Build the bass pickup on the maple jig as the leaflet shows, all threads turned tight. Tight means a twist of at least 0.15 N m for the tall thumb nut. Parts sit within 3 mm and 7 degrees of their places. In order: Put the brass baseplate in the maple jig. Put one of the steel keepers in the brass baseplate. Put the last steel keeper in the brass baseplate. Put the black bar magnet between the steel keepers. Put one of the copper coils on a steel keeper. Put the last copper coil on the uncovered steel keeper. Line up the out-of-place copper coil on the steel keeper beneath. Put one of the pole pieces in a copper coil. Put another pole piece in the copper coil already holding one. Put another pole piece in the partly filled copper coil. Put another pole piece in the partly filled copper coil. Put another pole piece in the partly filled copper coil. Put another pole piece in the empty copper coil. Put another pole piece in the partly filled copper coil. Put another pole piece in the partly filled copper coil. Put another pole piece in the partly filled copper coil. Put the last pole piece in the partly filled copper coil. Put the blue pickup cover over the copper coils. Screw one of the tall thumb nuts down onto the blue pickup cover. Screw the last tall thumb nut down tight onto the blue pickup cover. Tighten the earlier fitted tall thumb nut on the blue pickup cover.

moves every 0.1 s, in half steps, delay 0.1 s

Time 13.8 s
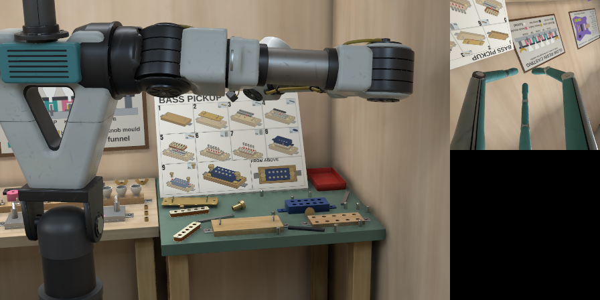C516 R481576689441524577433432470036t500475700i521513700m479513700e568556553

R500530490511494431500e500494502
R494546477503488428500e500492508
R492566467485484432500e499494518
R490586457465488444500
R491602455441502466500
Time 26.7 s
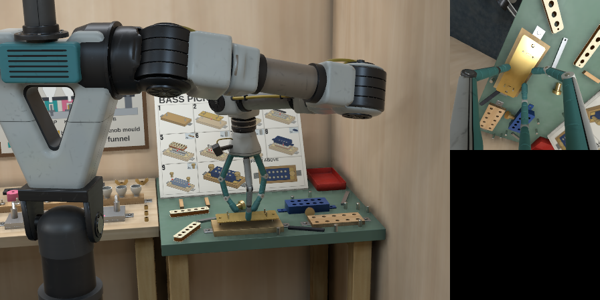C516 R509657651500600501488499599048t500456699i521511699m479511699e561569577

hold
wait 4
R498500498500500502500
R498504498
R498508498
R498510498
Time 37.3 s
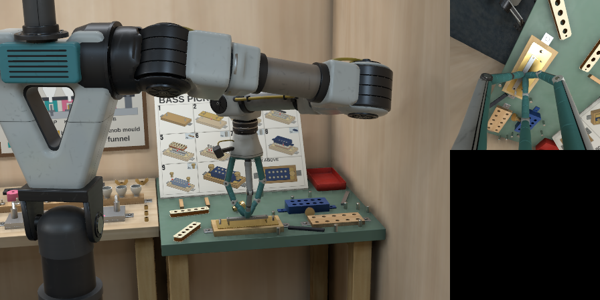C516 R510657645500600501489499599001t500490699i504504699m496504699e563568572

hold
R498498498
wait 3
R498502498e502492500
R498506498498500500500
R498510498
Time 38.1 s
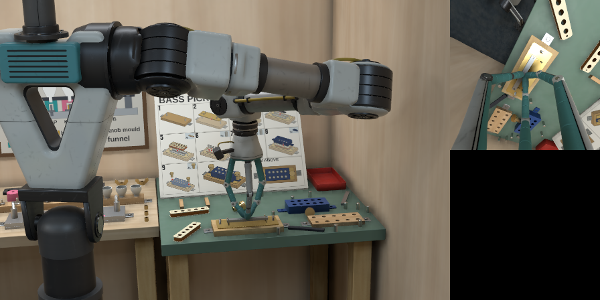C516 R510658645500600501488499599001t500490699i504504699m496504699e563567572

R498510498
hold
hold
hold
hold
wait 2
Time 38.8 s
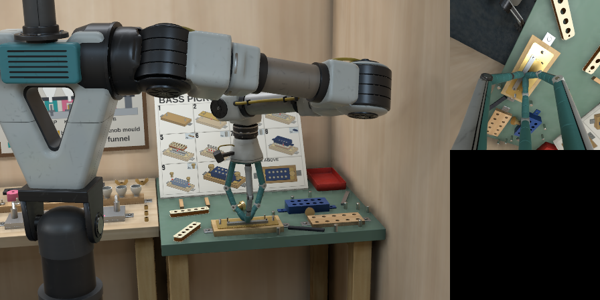C516 R510659645500600500488500599001t500490699i504504699m496504699e563568572

hold
Rt500514495i483489491m517489491
Rt500506498i493495496m506495496
Rt500497500i506502499m494502499
Rt500493501i510505501m490505501
Rt500493501i509505501
hold
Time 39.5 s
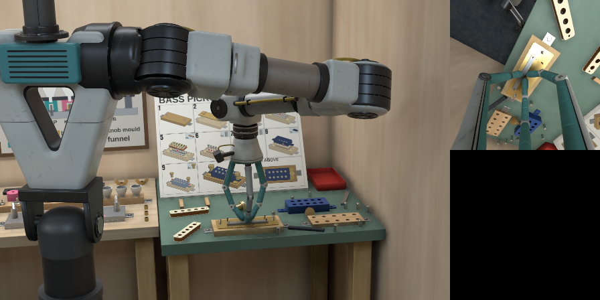C516 R510659644500600500488500599017t500484699i512507700m488507700e563568572

Rt500499500
Rm499500500
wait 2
R498482498
R498466498
R498456498
R498458498
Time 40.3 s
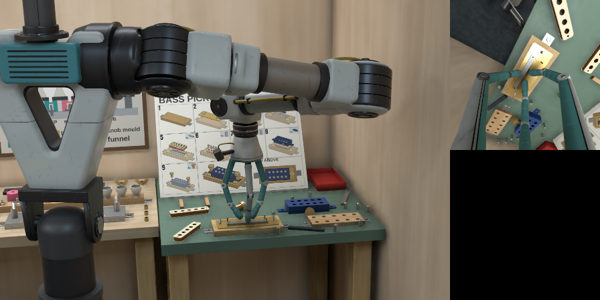C516 R510657644500600500488500599020t500483699i514508700m486508700e563566572

R498470498
hold
hold
hold
hold
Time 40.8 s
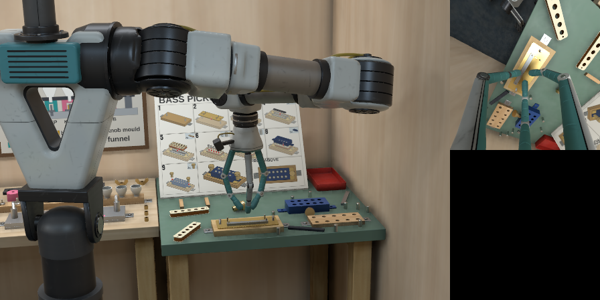C516 R510652644500600500488500599020t500483699i514508700m486508700e564565572

Rt500505501i505503500m495503500
Rt500511497
Rt500511496
Rt500511496
Rt500511496
Rt500511496
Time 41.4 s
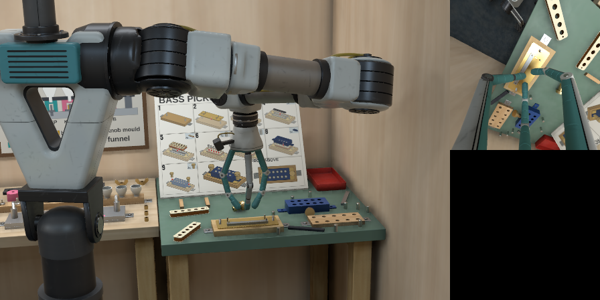C516 R510652644500600500488500599018t500502694i519511700m481511700e564565572

Rt500511495
Rt500510495
Rt500510495
Rt500510494
Rt500509495
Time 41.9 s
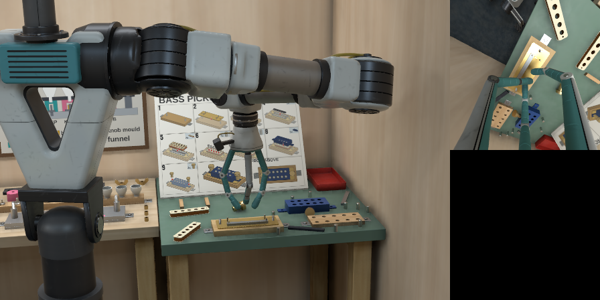C516 R510652644500600500488500599028t500517686i519511700m481511700e564565572

Rt500508496
Rt500507497
hold
R502488502500504498500
R510470508499512496500
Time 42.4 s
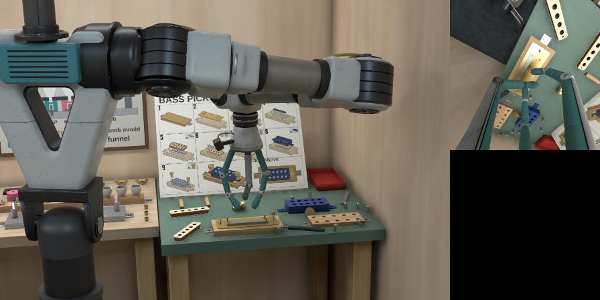C516 R510652644500600500489500599035t500527681i519511700m481511700e564565572

R525460524499528492500
R544462541498546488500
R563474555499562484500
R575484565499574482500
R580490570502578479500
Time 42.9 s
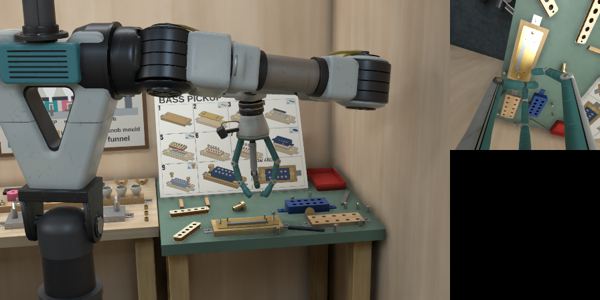C516 R520646653507600498520501598035t500528681i519511700m481511700e562565577

R583494572504580477500
R581496572506580477500e477508553
R583498572507580474500e475508553
R583498572511580473500e474508554
R582498570513580473500
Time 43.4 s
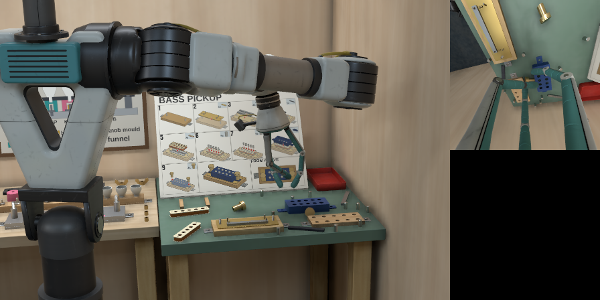C516 R539646669521597492572489568035t500528681i519511700m481511700e558567588

R582498570517580472500
R582498570517578472500
R581498572519576472500
R581498572521576470500
R580502568523572469500
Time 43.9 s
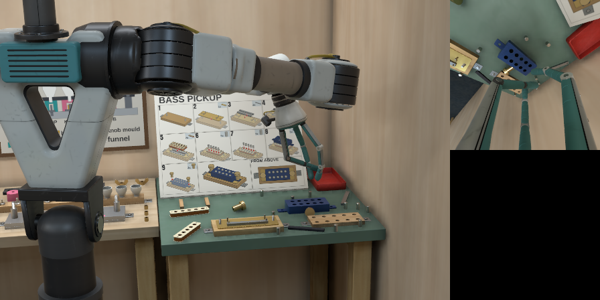C516 R555646682533594489593471524035t500528681i519511700m481511700e550570600

R577508565525568471500e449512565
R572518556523560473500
R566532547522550477500
R553546533517538483500
R540554519512524488500
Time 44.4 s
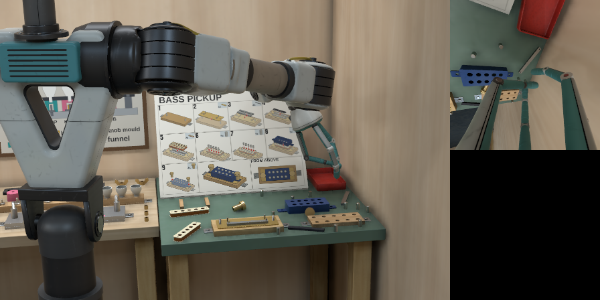C516 R571651693542589486587455481035t500528681i519511700m481511700e540573611

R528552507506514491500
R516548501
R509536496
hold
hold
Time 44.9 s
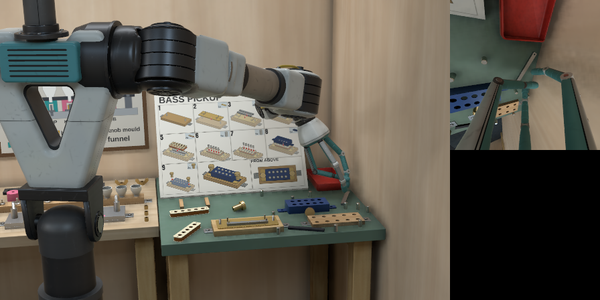C516 R575660694545588485584453474035t500528681i519511700m481511700e535578614

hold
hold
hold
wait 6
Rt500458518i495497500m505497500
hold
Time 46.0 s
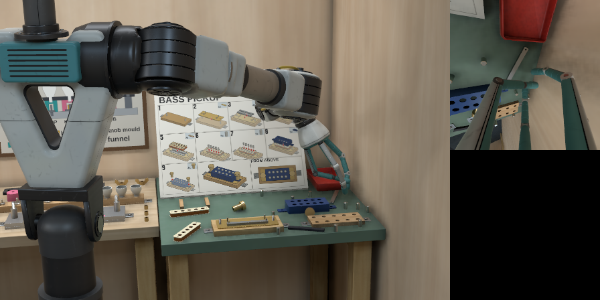C516 R575660694545588486584453474027t500518687i518511700m482511700e535578614

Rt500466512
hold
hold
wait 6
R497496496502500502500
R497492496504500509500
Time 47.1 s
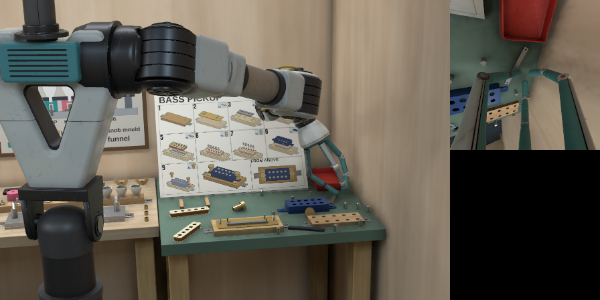C516 R575660694545588486584453474020t500484699i514508700m486508700e535578614

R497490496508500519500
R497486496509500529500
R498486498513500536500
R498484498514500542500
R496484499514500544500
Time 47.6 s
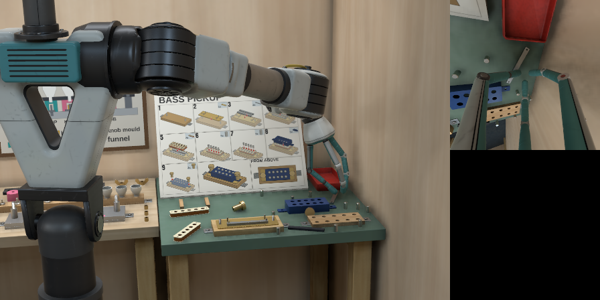C516 R574659694530595491591468472020t500484699i514508700m486508700e540576609

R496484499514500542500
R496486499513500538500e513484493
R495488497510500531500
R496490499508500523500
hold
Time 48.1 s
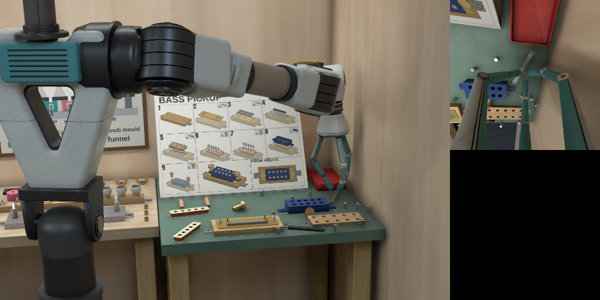C516 R572658695504600499595496470020t500484699i514508700m486508700e544573607

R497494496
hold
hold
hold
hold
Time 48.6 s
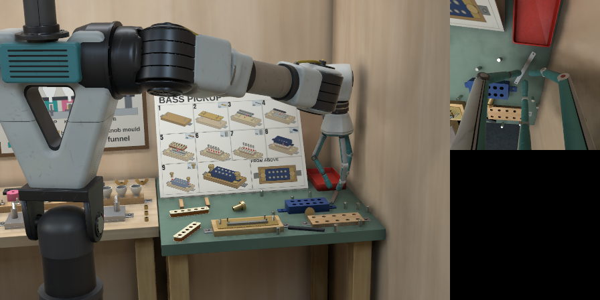C516 R572657695500600501596500470020t500484699i514508700m486508700e544573606

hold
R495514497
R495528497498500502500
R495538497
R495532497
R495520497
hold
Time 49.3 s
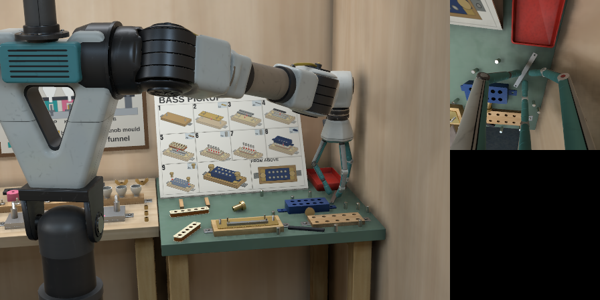C516 R572663695499600500596501470020t500484699i514508700m486508700e542575608

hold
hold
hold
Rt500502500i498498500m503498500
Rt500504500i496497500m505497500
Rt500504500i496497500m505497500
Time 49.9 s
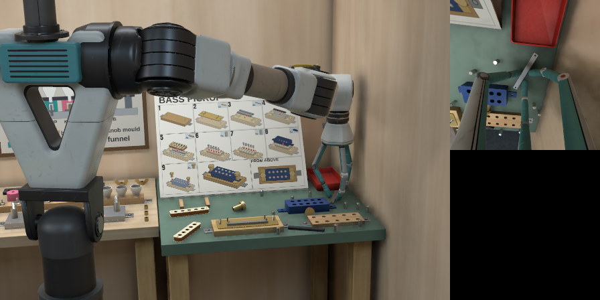C516 R572664695499600500596501470015t500486699i512507700m488507700e541576608

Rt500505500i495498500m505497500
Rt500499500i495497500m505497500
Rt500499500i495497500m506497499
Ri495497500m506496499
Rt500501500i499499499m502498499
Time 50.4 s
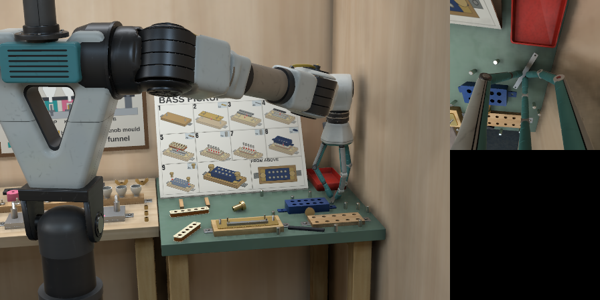C516 R572664695499600500596501470005t500486700i506504700m495504700e541575608

R495498497t500508498i492495496m509494496
Ri491495496
Rt500508497i490494496m510494495
Rt500507497i489494495m511493495
Rt500508497i488493495m512492494
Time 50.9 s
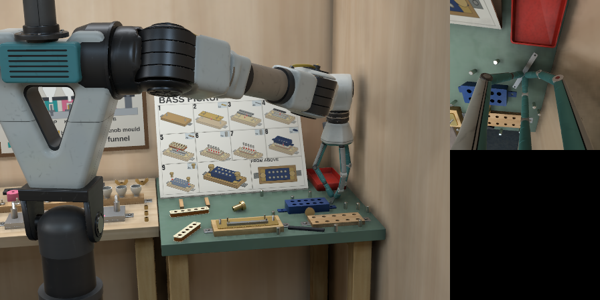C516 R572664695499600500596501470001t500490698i505503699m496503699e541576608

Rt500509497i487492494m514492494
Rt500510496i486491493m515491493
Rt500511496i484491493m516490492
Rt500513496i483490492m517489492
Rt500514495i482489491m519489491
R497496496t500515495i480488491m520488490
R497488496
R495474497
R493452493500496498500i481488490
R486434488500490498500
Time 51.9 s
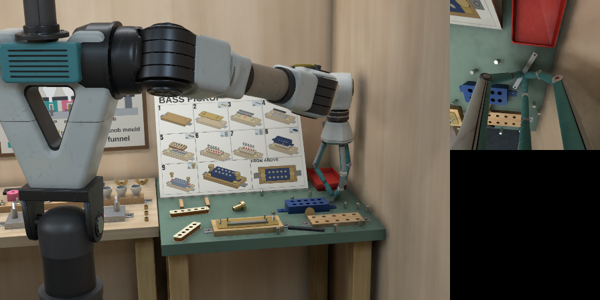C516 R571660695500600500596500471001t500490698i504503699m496503699e543575607

R469430477500474500500
R453438464500458500500
R439456455500446500500
R431474448500438500500e542490441
R427486447500436500500e537488446
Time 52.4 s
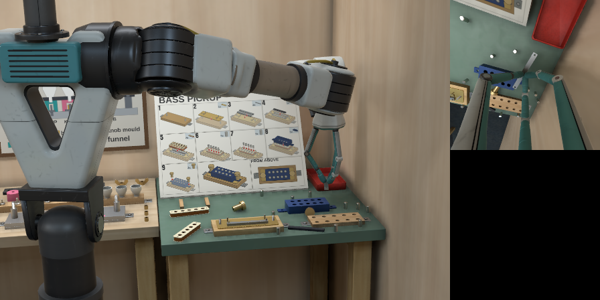C516 R562651688501600500600499502001t500490698i504503699m496503699e551572597

R427492447498434502500e530492452
R425496447498434502500e524496457
R427498447498434502500e521498459
R427498447498434500500
R427498447498434500500
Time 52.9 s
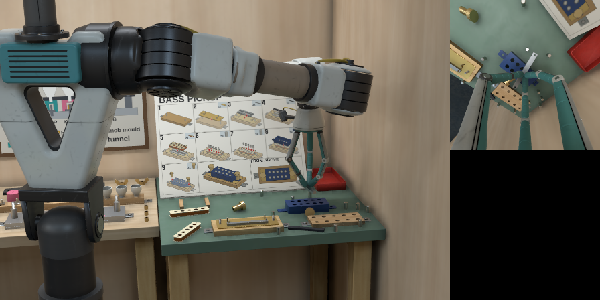C516 R549651679501600500591500542001t500490698i504503699m496503699e557570587

R427496449498434500500
R427498449498434502500
R427498447498434502500
R427498447500434502500
R427496447500434500500
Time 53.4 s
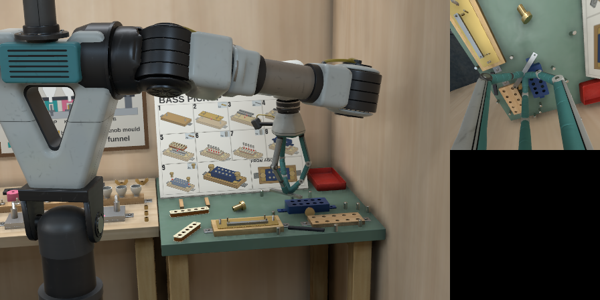C516 R533651667501600500558500581001t500490698i504503699m496503699e560569581

R427498449500434500500
R427498449498434500500
R427498449498434500500
R432500450498438500500e506492489
R436502453498442500500
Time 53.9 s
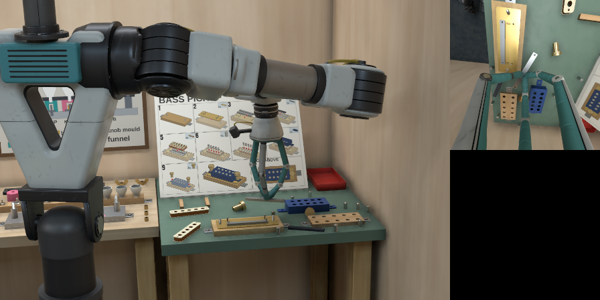C516 R519651657501600500517500599001t500490698i504503699m496503699e561569577

R441506458498446502500
R446510463498452502500
R458520469498462502500
R469526477498474500500
R483522487
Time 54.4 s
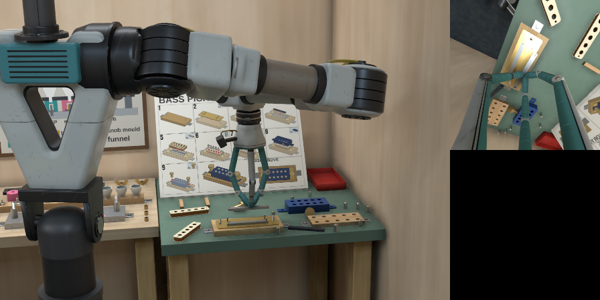C516 R511654652500600499490501599001t500490698i504503699m496503699e561570577

R491512494500494500500
hold
hold
hold
hold
hold
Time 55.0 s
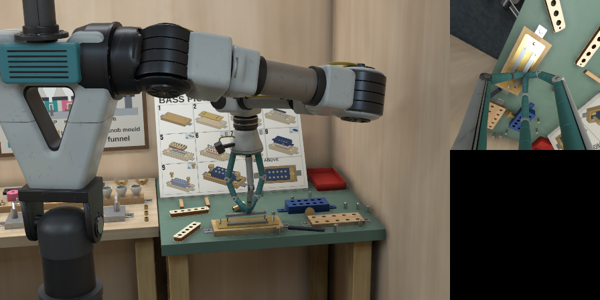C516 R510656651500600499487501599001t500490698i504503699m496503699e561571577

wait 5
R498498500
hold
hold
hold
hold
R500498498500500502500
R502500498501502504500
R501504496
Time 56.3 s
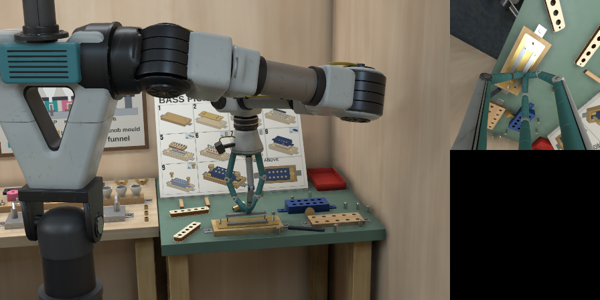C516 R510656651499600499487501599001t500490698i504503699m496503699e561571576

R499506496
hold
hold
hold
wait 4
R498502500
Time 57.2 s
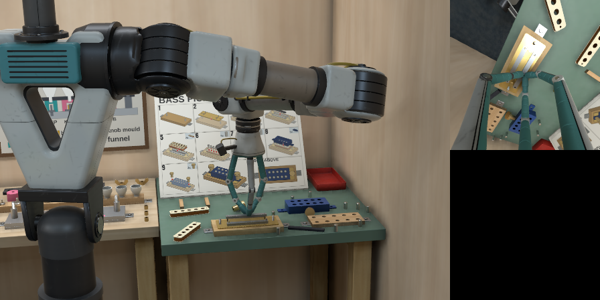C516 R511657651498600499488501599001t500490698i504503699m496503699e561571576

R498506500
R498510500
R498510500
hold
hold
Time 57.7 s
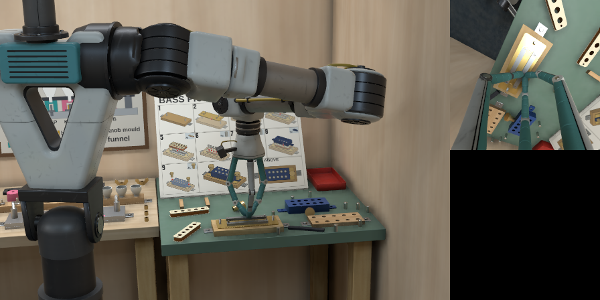C516 R511659651498600499488501599001t500489699i504503699m496503699e561572576

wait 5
Rt500513495i483490491m517489491
Rt500506498i494496496m506496496
Rt500497500i506503499m494503499
R500498498t500494501i510505501m490505501
Rt500493501
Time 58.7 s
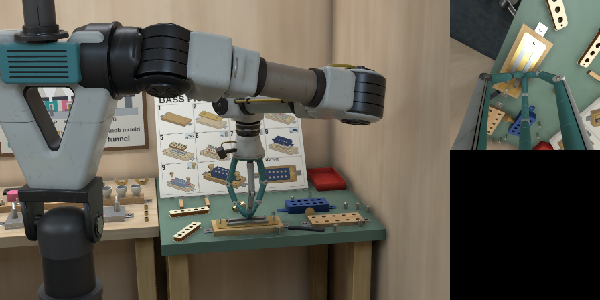C516 R511660651498600499488501599005t500489698i507504698m494504698e561572576

Rt500496501i505503501m494503501
hold
hold
Rt500501500
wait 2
R497480496
R501464496
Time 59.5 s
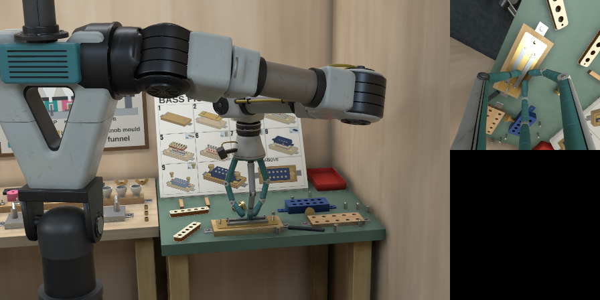C516 R511660651498600499488501599019t500484699i514508699m486508699e561571576

R521452492500508500500
R546452487500518500500
R578464481500528500500
R599478475500536498500
R611492471500540498500
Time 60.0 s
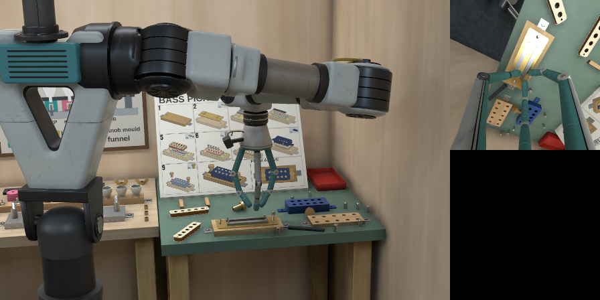C516 R519652649498600499498501600019t500484699i514508699m486508699e564566569

R609500473502540498500
R597510476502536498500
R581520479502528498500
R556528483500520498500
R531532490
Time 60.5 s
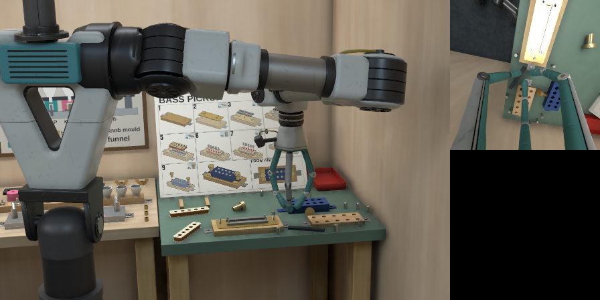C516 R540655644499600500523500597019t500484699i514508699m486508699e567561558

R513524495
R502512498500502500500
hold
hold
R498498498
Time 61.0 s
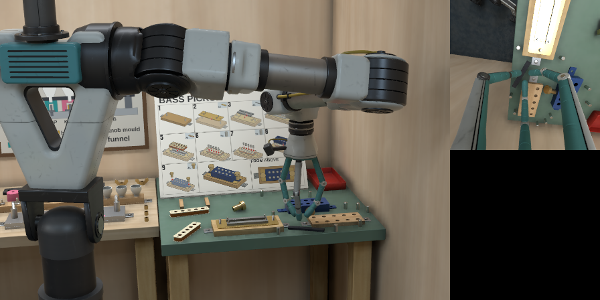C516 R542658644499600500526500597019t500484699i514508699m486508699e567562558

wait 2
R498512498
R498528498502500498500
R498536498
R498532498
R498520498
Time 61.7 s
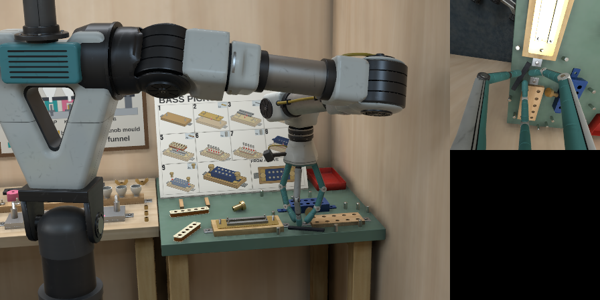C516 R542663644500600500526500597019t500484699i514508699m486508699e566564559

hold
hold
hold
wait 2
Rt500505500i496498500m504498500
hold
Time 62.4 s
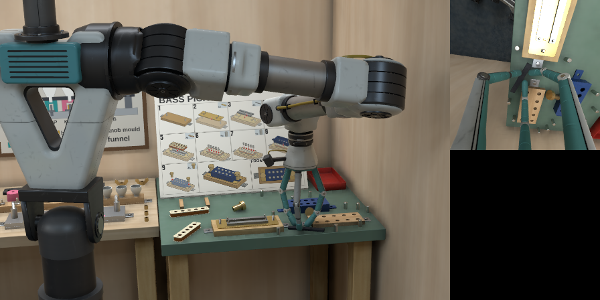C516 R542664644500600500526500597018t500485699i513507699m487508699e566564559

Rt500505500i496498500m504498500
Rt500499500i496497500m504497500
Ri496497500m504497500
R498498498i495497500m505497500
Ri495497500m505497500
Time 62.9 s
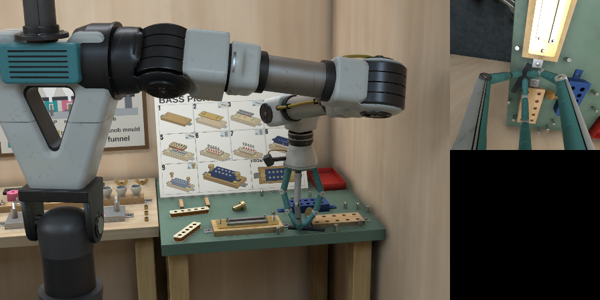C516 R542664644500600500526499597010t500485700i508505700m491505700e566564559

Ri495497500m505497500
Rt500503499i498498499m502498499
Rt500509497i491494495m509494495
hold
Rt500508498i491494496m509494496
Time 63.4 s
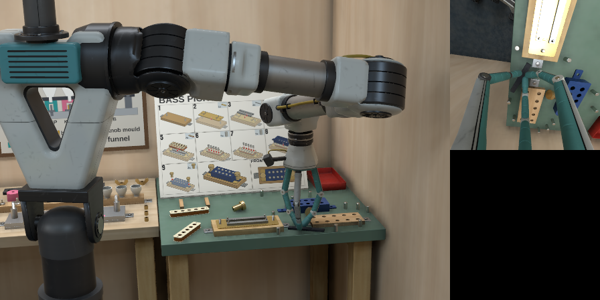C516 R542664644500600500526500597002t500488699i505503699m495503699e566564559

Rt500507498i490494496m510494496
Rt500509497i488493495m511493495
Rt500510497i487492494m513492494
Rt500511496i486491493m514491493
R498498498t500512496i485490493m515491493
R498488498t500513496i483490492m517490492
R496476499t500514495i482489491m518489491
R488452500500498500500t500515494i481488490m519488490
R474436501500494500500
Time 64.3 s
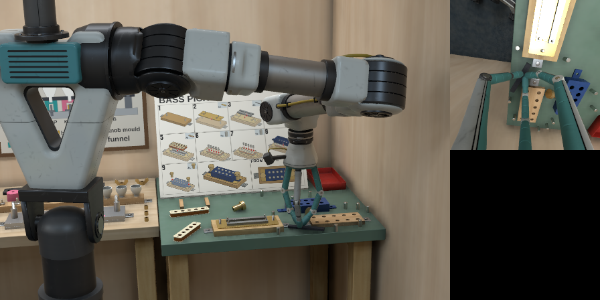C516 R542662644500600500526500597002t500489699i504503699m496503699e566563559

R440436505500482500500e500488512
R406450508500472500500e495502529
R374468512500464498500e489516551
R362484512500460498500
R364496511498462498500
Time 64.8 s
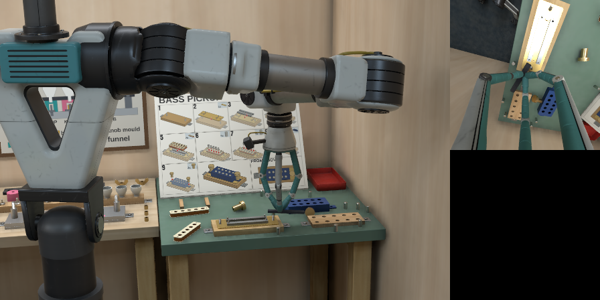C516 R524653646501600501508499600002t500489698i504504699m496504699e565564565

R378504509498464500500
R405514506498472500500
R436520504500480500500
R462518501
hold
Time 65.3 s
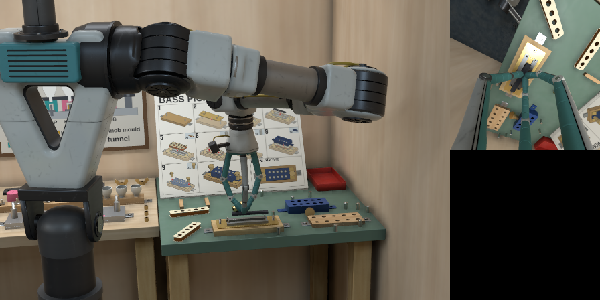C516 R506655647501600500489500599002t500489698i504504699m496504699e561571576

hold
hold
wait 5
R498504498
R498510498502498498500
R498514498
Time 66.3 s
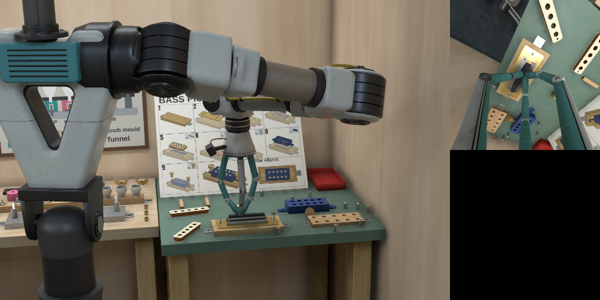C516 R506657648501600500488500599002t500489698i504504699m496504699e561572576

R498512498
R498508498
hold
hold
hold
